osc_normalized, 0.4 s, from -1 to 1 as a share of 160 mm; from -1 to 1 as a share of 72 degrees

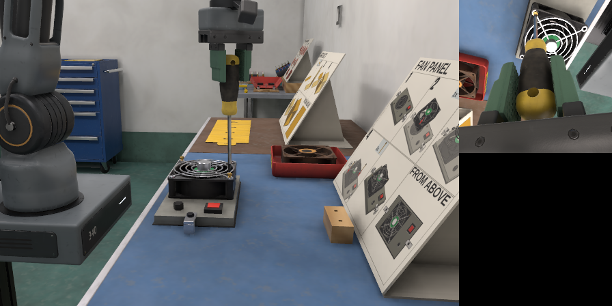R 443 -49 240, 0 1 -100, -87 -49 0, 31. Base. Camera 503 -768 288, -8 97 -25, 100 9 1

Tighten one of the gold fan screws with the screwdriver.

[-0.009, -0.004, -0.002, 0.003, -0.003, 0.512, 0.54, 0.000, 0.000, 0.000]
